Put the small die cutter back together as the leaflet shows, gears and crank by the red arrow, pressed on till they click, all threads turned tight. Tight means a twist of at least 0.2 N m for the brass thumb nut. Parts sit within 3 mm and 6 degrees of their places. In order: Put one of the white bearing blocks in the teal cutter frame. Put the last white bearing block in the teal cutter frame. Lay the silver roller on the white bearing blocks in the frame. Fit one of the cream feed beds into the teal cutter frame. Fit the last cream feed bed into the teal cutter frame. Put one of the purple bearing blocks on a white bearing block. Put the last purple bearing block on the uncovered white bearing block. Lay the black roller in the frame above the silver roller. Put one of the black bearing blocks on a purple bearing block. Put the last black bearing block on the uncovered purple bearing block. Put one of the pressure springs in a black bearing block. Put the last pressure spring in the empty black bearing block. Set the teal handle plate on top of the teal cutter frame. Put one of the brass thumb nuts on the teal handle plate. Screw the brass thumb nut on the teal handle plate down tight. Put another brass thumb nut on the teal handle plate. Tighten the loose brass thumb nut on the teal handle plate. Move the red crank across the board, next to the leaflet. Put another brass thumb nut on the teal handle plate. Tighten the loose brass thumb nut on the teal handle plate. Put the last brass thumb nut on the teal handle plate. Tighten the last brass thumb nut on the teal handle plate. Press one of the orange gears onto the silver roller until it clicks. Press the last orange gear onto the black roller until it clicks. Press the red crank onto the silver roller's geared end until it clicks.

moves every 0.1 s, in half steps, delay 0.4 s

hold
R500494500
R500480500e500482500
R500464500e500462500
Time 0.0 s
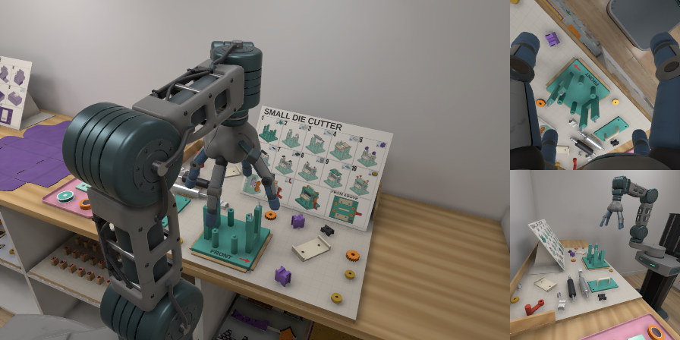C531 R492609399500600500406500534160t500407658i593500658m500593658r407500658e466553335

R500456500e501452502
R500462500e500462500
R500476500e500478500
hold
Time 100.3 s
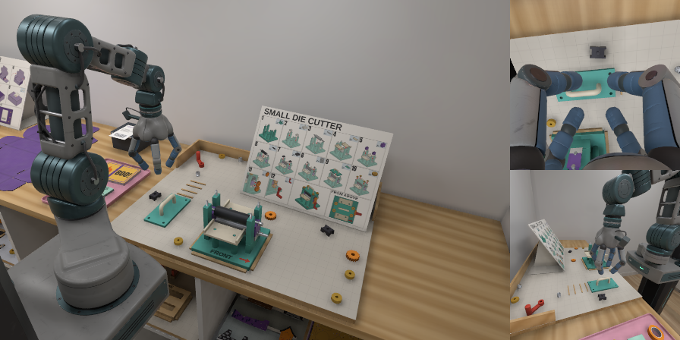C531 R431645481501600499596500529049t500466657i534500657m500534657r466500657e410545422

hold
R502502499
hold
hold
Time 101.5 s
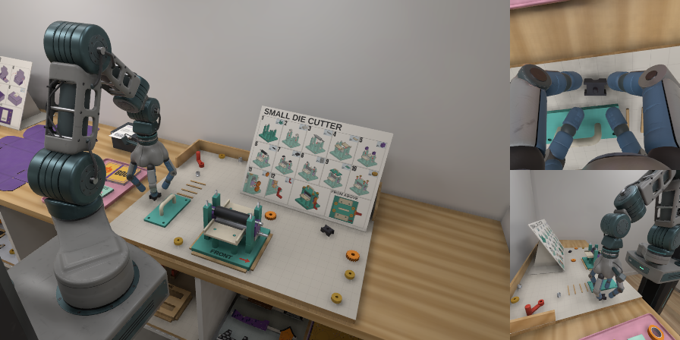C531 R426667485500600500596500527049t500466657i534500657m500534657r466500657e412550437

Rt500500501r499500501
R500500500
Rt500506500i496500501m500495500r505500500
hold
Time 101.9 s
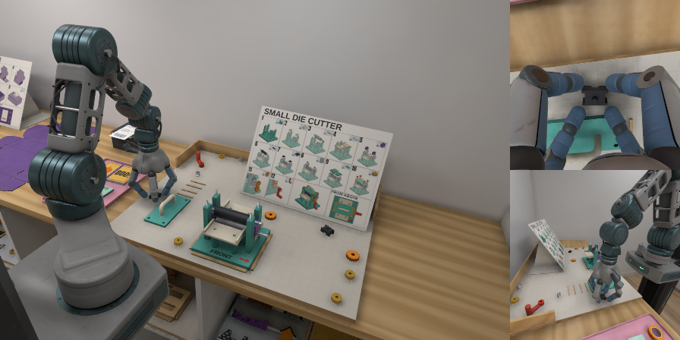C531 R426673485500600500596500527044t500468657i531500657m500531657r469500657e414552441

Rt500506500i496500500m500494500r505500500
Rt500504500i494500500m500495500r505500500
Rt500503499i496500499m500497499r504500499
Rt500505497i492500496m500493496r508500496
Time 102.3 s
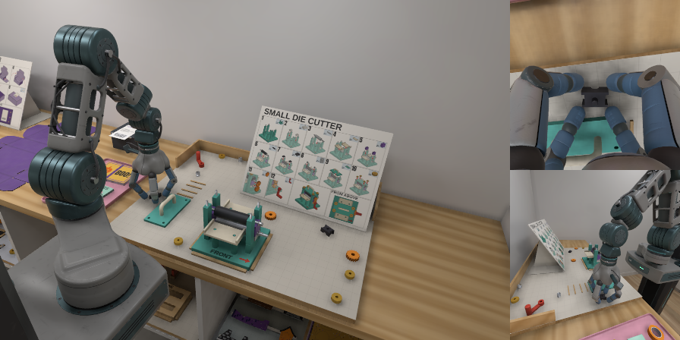C531 R426673485500600500596500527043t500469658i531500657m500531658r469500658e414552441

Rt500507496i490500495m500490495r511500495
Rt500506497
R500494500r509500496
R500486500
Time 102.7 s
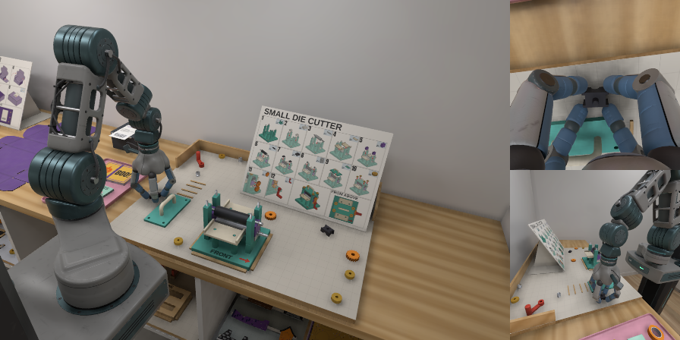C531 R426673485500600500596500527033t500474658i527500658m500527658r473500658e414552441

R500476500
R500464500r510500496
R500460500
R500464500
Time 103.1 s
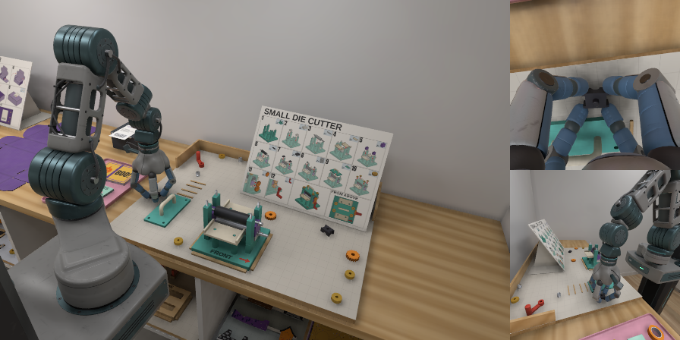C531 R426673485500600500596500527030t500476656i526500657m500525657r474500657e414552441

R500476500
hold
hold
hold
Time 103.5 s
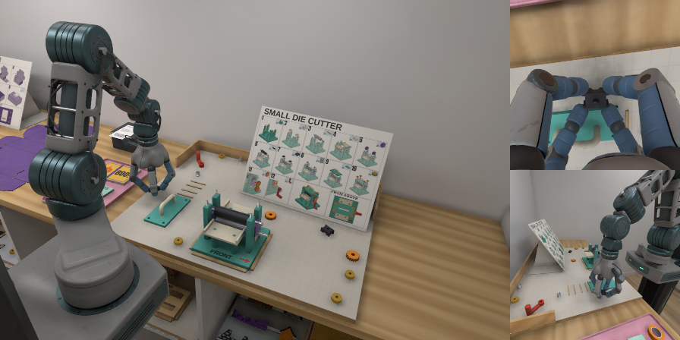C531 R426666485500600500596500527030t500476656i526500657m500525657r474500657e412549436

R507478495
R512450489
R518418484500498500500
R525396480500496500500e481482432
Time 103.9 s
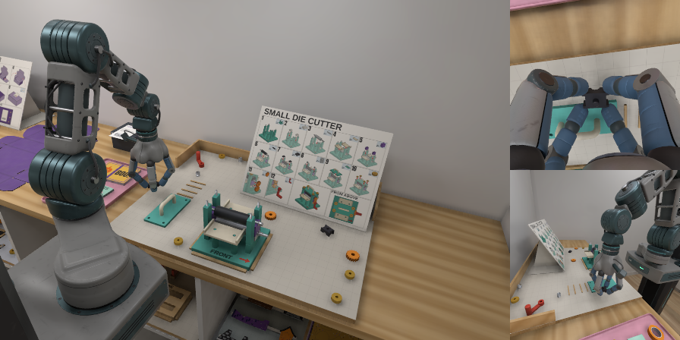C531 R426663485500600500596500527030t500476656i526500657m500525657r474500657e412548434

R533384474
R539386465497496500500
R560414450497496500500
R581446435
